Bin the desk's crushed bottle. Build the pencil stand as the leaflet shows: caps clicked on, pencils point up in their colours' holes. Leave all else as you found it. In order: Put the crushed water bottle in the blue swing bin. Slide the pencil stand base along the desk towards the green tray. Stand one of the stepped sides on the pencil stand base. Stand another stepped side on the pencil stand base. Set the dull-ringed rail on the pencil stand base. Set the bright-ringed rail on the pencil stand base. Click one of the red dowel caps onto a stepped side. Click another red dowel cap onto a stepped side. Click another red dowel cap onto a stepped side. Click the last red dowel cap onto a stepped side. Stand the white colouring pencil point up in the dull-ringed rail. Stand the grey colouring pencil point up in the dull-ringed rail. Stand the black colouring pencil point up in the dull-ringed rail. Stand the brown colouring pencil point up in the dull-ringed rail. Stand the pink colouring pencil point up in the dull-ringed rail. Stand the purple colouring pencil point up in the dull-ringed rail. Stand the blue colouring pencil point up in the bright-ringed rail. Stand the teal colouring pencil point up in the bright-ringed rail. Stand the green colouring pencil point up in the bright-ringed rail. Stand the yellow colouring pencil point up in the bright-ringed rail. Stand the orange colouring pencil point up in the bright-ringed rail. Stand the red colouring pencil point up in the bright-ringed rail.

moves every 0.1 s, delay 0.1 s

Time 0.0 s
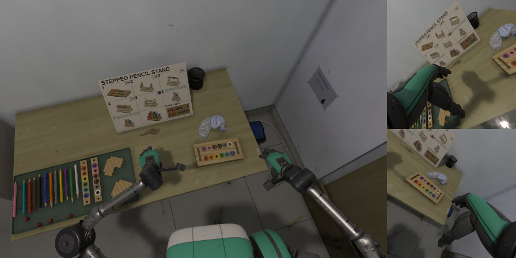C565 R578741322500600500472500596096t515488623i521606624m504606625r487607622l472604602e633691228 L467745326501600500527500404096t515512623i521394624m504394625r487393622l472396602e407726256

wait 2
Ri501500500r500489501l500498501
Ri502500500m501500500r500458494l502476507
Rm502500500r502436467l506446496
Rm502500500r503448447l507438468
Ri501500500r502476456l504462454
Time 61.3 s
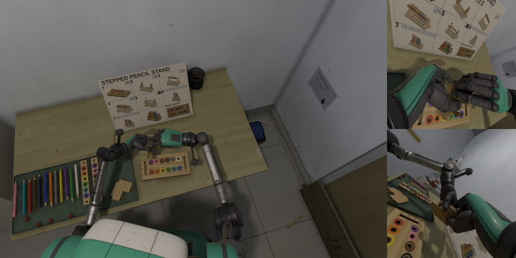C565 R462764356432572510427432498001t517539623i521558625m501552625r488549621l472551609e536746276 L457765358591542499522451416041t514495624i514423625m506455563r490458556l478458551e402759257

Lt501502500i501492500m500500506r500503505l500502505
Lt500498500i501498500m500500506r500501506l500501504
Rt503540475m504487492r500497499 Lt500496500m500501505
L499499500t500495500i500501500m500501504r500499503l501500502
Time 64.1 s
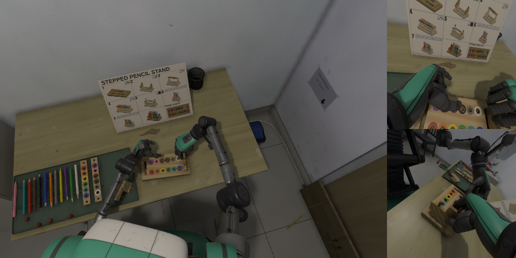C565 R493780349494598483407488465001t517539623i522557625m504553625r488550621l472551609e539728291 L459777356568570520548477415042t515493624i515414625m506457574r490460566l479461560e402761251

R500502499501499501500
R500503499
R500503499
R500502499499499500500
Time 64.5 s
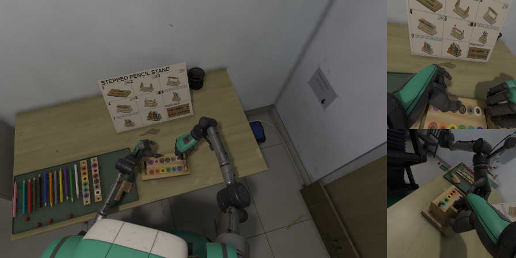C565 R493781349492598484408486462001t517539623i522557625m504553625r488550621l472551609e540728290 L459777356568570520548477415042t515493624i515414625m506457574r490460566l479461560e402761251

R500503500498500500500
R500504500498502499500
R500506501498501499500t499540476i497472485m501486492
R500507500
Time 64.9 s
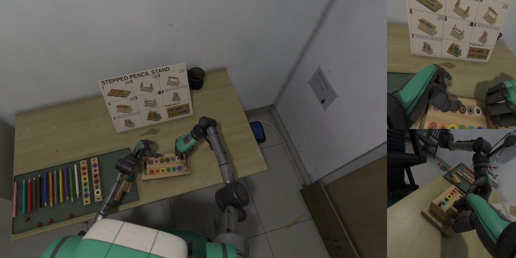C565 R493782349492598482408486463001t517539623i522557625m504553625r488550621l472551609e538728291 L459777356568570520548477415042t515493624i515414625m506457574r490460566l479461560e402761251

R500508499
R501510498501500500500m504484490r501494498
R501511497502500500500 L500500500
R501512496503499500500
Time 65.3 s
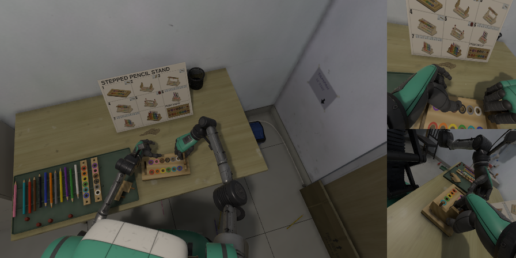C565 R493783349492598482408486463001t516539623i521557625m503553625r487550622l472551609e537728291 L459777356568570520548477415042t515493624i515414625m506457574r490460566l479461560e402761251

R501511496m501486492
R501511496502500500500
R501512497
Rt506542474i498475488m504488493r501496498
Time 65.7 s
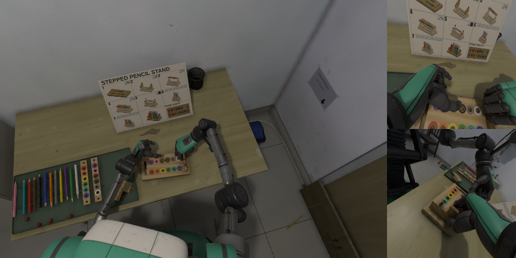C565 R493784349491599486408486462001t516539623i521557625m501553625r487550622l472551609e539729290 L459777356568570520548477415042t515493624i515414625m506457574r490460566l479461560e402761250

hold
hold
Rt505541474r501494497
hold
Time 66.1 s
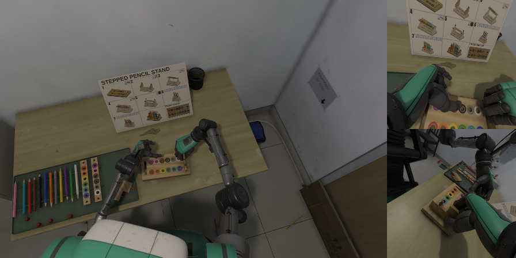C565 R493784349491599486408486462001t518539623i522557625m506554625r487550622l472551609e538729290 L459777356568570520548477415042t515493624i515414625m506457574r490460566l479461560e402761250

R501510496 L498500499500500501500t500501500i500499500
R501506498499500501500 L490501489498500506500
R502503500499501503500t502532483i498481491m499489494r501496498 L479502478497501512500
R502501500t500512496i499493498m499496499r500499499 L469503467495501518500i500499500
R501500500t500499500i501500500m499500500r500501500 L462505459494502523500
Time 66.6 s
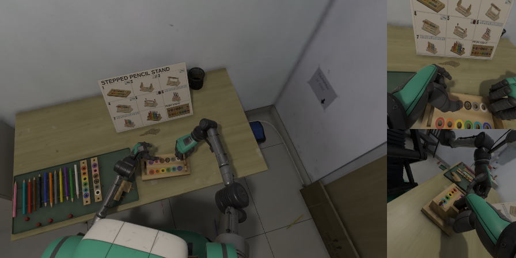C565 R493784349489598485409484462002t518539623i521558625m507554625r487550622l472551609e539729290 L453778350560578518550481416043t515493624i515413625m506457574r490460566l479461560e397761246

R500499499t500499500i501501500m500501500r500501500l500502500 L459506455493502525500
R500499499t500498499i501501499m501501499r500502500l500503500 L458506454493502525500
R500498500t500499499i500502499m501502499r500502500l500504500 L458507454493502525500
R500493500t499495500i500505500m501507500r500507500l500506500 L460507456493502525500e469485480
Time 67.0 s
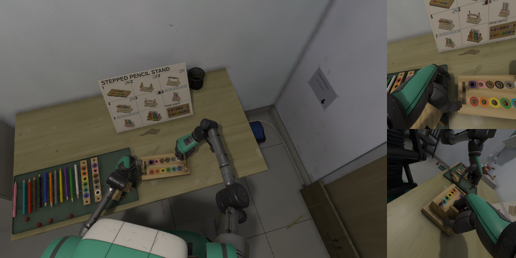C565 R493784349489598485409484463007t518536623i522560625m507556626r487552622l472553609e539729290 L434781331529595509553492416044t515493624i515413625m506457574r490460566l479461560e384758237

R500474500t498491501i499509500m499511500r500514500l500511500 L468506464495501521500e474486485
R500457500i499506500m498509500l500509500 L476504474496501515500
R501457500t498495501i499502500r500509500l500508500e513491502 L485503484497501509500
R501468499m498501500l500506500 L491501491498500505500
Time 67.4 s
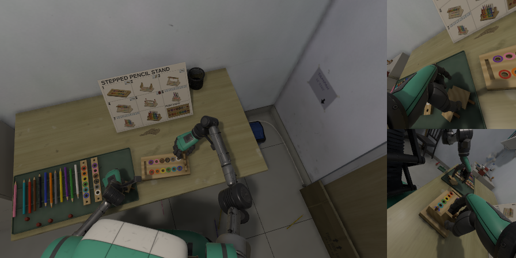C565 R493772349488598486409484463024t516528624i521567625m506566625r487565622l472564609e543727290 L421784318503600503553501415044t515493624i515413625m506457574r490460566l479461560e376753231

R500481499i500499500 L496501496499500503500
R499490500 L499501498
R500496500499500501500
L500500499
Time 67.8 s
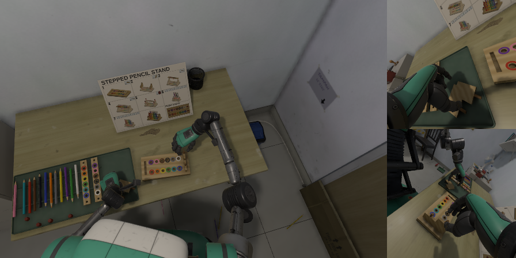C565 R493764349488598486409484463024t516527624i521566625m504567625r487567622l472569609e544726291 L419784316500600502553502415044t515493624i515413625m506457574r490460566l479461560e375753231

hold
hold
hold
hold
L500511500
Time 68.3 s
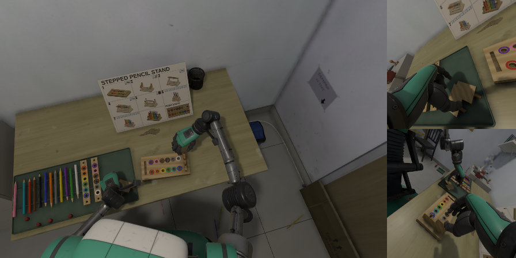C565 R493764349488598485409483463024t516527624i521566625m504567625r487567622l472569609e544726291 L419784316500600502553502415044t515493624i515413625m506457574r490460566l479461560e375752231

L499521501
L500522500
L500516500
L500509500
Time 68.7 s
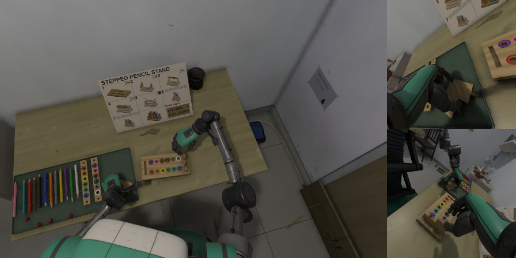C565 R493765349488598485409483463024t516527624i521566625m504567625r487567622l472569609e544726291 L419791316500600501553501415044t515493624i515413625m506457574r490460566l479461560e375753229

hold
hold
Lt500497500i500503500
Lt500495500i500505500
Li500505500
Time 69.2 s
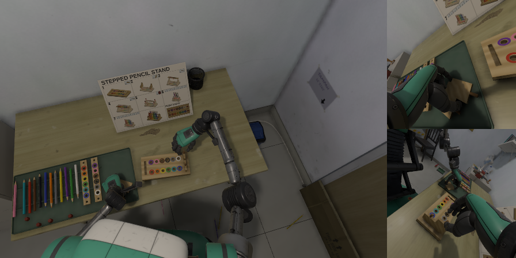C565 R493765349488598485409483463024t516527624i521566625m504567625r487567622l472569609e544726291 L419793316500600501553501415043t515493624i515415625m506457574r490460566l479461560e376753229

Lt500495500i500505500
Lt500495500i500505500
Lt500495500i500505500
Lt500495500i500505500
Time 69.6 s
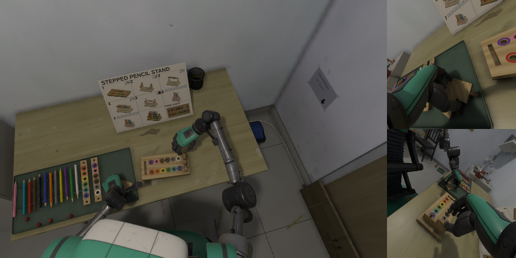C565 R493764349488598485409483463024t516527624i521566625m504567625r487567622l472569609e544726291 L419793316500600501553501415037t515491624i515421625m506457574r490460566l479461560e376753229

Lt500495500i500505500
Lt500496500i500503500
Lt501489500i501509499m500500498r500500498l500499498
Lt501482498i502515497m500500497r500500497l501500497
Lt501481498i502516497m500500497l501500497
Lt501479498i501517497m500500497r500500497l501499497
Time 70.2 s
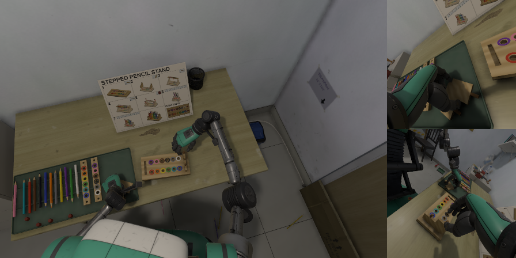C565 R493764349488598485409483463024t516527624i521566625m504567625r487567622l472569609e544726291 L419793316500600501553501415034t515490624i515425625m506456572r490460564l479461557e376753229

Lm500500497r500500497l501500497
Lm500500497l500500498
Li502517497m500500497r500500497l500500498
hold
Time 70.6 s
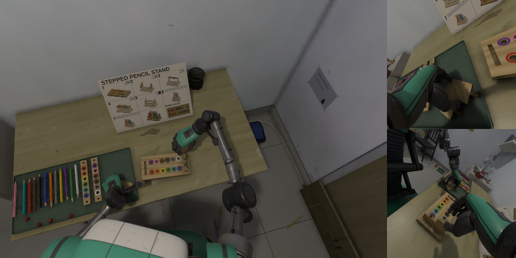C565 R493764349488598485409483463024t516527624i521566625m504567625r487567622l472569609e544726291 L419793316500600501553501415034t515489624i514425625m507456568r491460560l479460554e376753229

R498498500500501500500t500501500r500499500l500499500 L499500500m500500497r499500497l500499498
R488490499500506501500t500505499i500498499m500498499 L499498500
R475481498501511502500t499500500i500501500m500499500 L499493500m500500497r500499498l500499498
R462472497501517503500t500505499i500498500m500499500 L500482500
R454465496501521504500t501509497i500495499m500498499 L501473502499500498500
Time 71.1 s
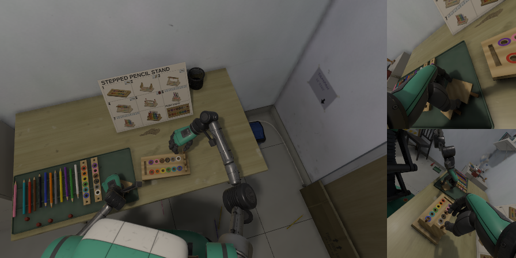C565 R488761349485598486406482470021t515530624i521565625m504565625r487566622l472568609e545727289 L419792316500600501553501415033t515488625i514424626m507456565r490460558l479460552e376753229

R451462496501523504500t501514496i500492498m500497499 L504471509496502490500m500499499r499499499l500499499e501501514
R450462496502523504500t499496501i500501500m500501500 L507472518493503481500e503502519
R449462496502523504500t499491503m500502501 L509475524491504475500
R451463495501522505500i500505502m500502501 L510478526491505473500m500499499r500498499
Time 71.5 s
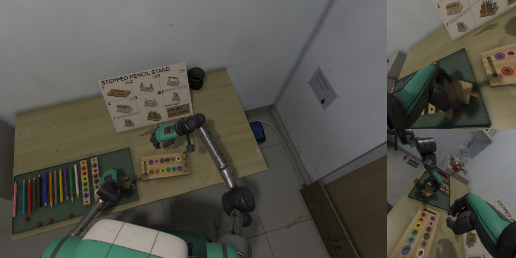C565 R468746348478597494402478501008t516539621i521560624m504564624r487566622l472568609e544731288 L421780320513599496550490414033t515488625i514424626m507456563r490458556l478458551e376753234

R460470496501518504500 L510480526491505472500
R471478497501513503500 L511481526491505472500
R483487499501509502500e496496503 L511481526491505472500
R491493499500505501500 L512481526491505472500
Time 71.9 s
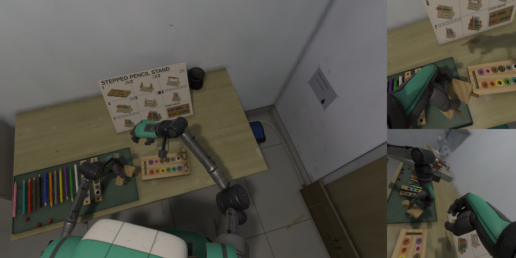C565 R450732347473596503408473527022t515529625i521565626m504566625r487566622l472568609e538730290 L428770331554581479531457415034t515488625i514424626m506455562r490457556l478458550e384756248

R496496500 L512481526491505471500
R498498500500501500500 L513482526491505471500
L513483526491505472500
L513484524491505474500
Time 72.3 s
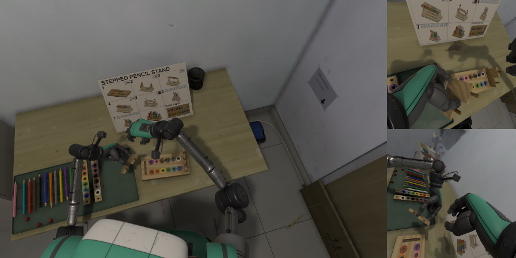C565 R448731347473596503409473530022t515529625i521565626m504566625r487566622l472568609e538729290 L433762340577553466506441420034t515488625i514424626m506455562r490457556l478458550e390755258

L510486519493504478500
R500500499 L508490514495502484500
L504494508497501490500
L503497505498500495500t500481497i503518496
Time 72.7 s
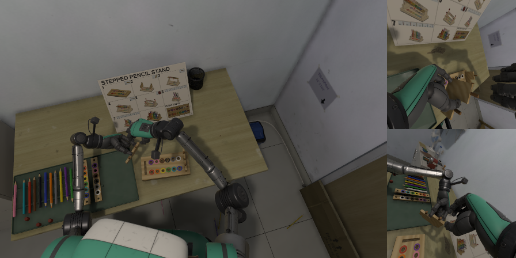C565 R448731347473596504409473530022t515529625i521565626m504566625r487566622l472568609e538729290 L438755348587522456480434427034t515488625i514424626m506455562r490457556l478458550e396752269

L501499502499500498500
L501499501
hold
hold
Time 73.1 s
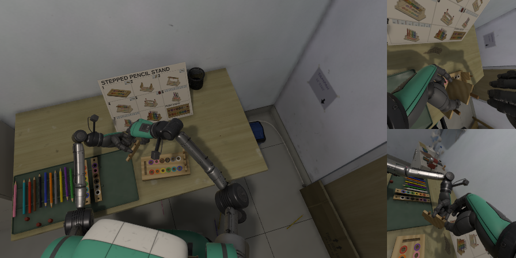C565 R448731347473596504409473530022t515529625i521565626m504566625r487566622l472568609e538729290 L439754350588517455476434429034t513488624i516424625m506455562r490457556l478458550e397751271

hold
R496511500501500500500
R493523500503501500500
R491530500e504507495 Lt503481498
